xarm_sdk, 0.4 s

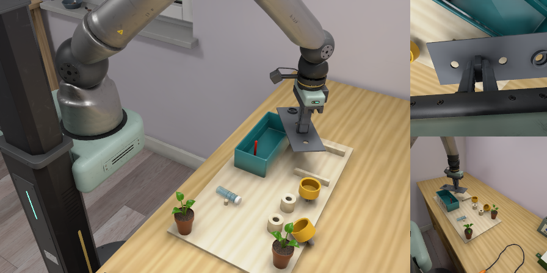R 351 -437 126, 0 0 -100, 81 58 0, 10. Camera -506 -671 722, 68 43 -60, 53 -85 0
arm.set_servo_cartesian([351.5, -436.8, 125.9, -179.9, 0.1, 125.6])
arm.set_gripper_position(81)

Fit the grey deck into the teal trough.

arm.set_servo_cartesian([354.6, -417.4, 130.2, -179.9, -0.1, 162.0])
arm.set_gripper_position(51)
